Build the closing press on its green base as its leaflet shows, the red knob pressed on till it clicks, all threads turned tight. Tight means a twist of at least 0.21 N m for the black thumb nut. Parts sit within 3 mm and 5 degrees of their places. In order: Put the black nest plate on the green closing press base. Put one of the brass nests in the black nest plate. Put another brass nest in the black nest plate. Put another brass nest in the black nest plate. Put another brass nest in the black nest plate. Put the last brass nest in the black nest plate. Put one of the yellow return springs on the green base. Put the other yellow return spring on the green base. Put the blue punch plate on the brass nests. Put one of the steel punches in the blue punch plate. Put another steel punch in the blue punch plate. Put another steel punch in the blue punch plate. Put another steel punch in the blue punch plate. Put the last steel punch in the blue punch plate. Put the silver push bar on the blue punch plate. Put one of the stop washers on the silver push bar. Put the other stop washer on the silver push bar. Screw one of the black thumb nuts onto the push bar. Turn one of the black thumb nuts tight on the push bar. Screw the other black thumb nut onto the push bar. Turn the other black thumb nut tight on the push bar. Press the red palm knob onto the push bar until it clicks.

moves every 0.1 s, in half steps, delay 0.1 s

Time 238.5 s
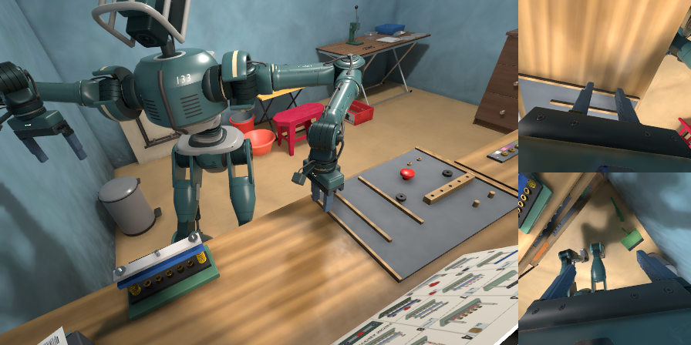C537 R354585396500600501400500508110e295544440 L531634380499600499456501590040e557566453

L604518532
L604518532
L606518531
L606516531
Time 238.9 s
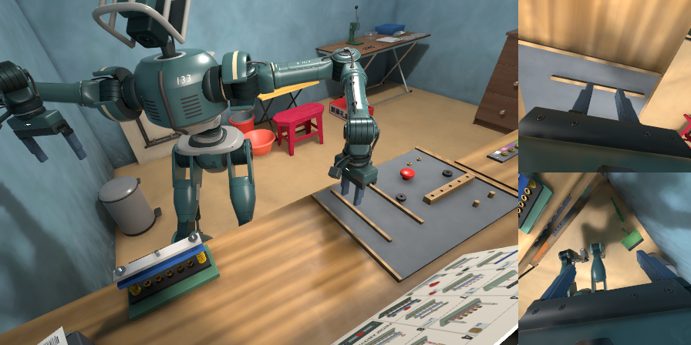C537 R354585396500600501400500508110e295544440 L556638388499600499456500590040e557564461

L606518531
L602518530
L597518527
L587516525501502498500
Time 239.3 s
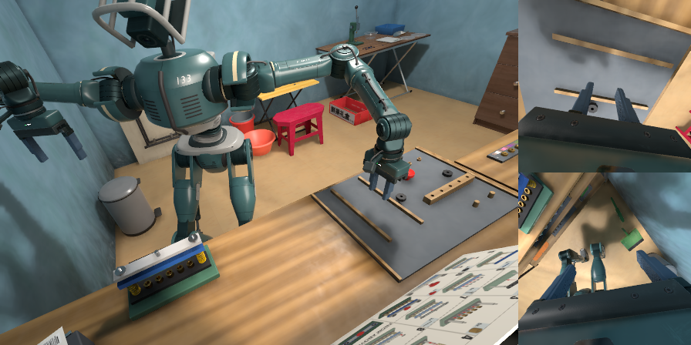C537 R354585396500600501400500508110e295544440 L578642394499600499456501590040e557563463

L573516522
L560516518
L540518512
L523518507
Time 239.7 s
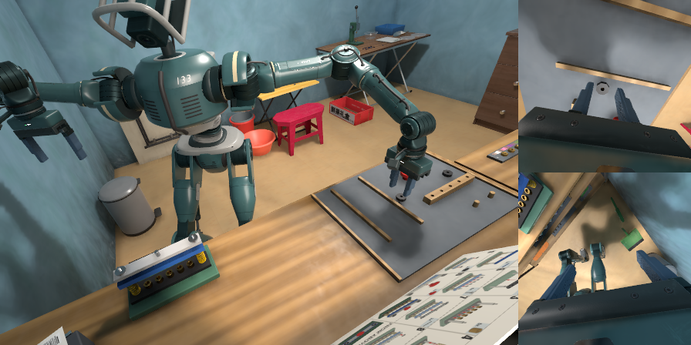C537 R354585396500600501400500508110e295544440 L591646398499600499457500590040e557564460

L510512502
Le500518511
Le499516513
Le501516513
Le501516513
